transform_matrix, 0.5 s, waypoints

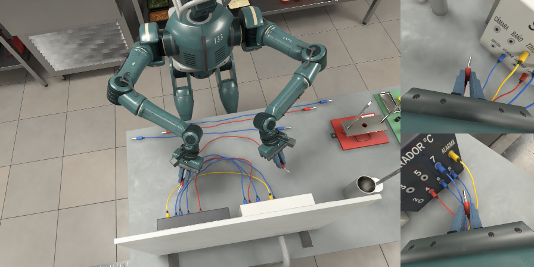R 611 -167 99, 48 -32 -81, -54 -84 1, 12. L 606 217 97, 47 30 -83, 52 -85 -1, 12. Base. Camera 949 -76 1125, -46 0 -89, 15 99 -7
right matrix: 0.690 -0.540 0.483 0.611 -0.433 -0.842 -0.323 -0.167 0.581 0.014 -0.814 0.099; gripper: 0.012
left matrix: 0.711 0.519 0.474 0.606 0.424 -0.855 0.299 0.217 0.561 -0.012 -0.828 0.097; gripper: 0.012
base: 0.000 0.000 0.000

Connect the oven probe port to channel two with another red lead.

right matrix: 0.815 -0.032 0.578 0.668 -0.017 -0.999 -0.031 -0.077 0.579 0.015 -0.815 0.073; gripper: 0.000
left matrix: 0.833 0.021 0.553 0.666 0.011 -1.000 0.020 0.125 0.554 -0.011 -0.833 0.072; gripper: 0.000
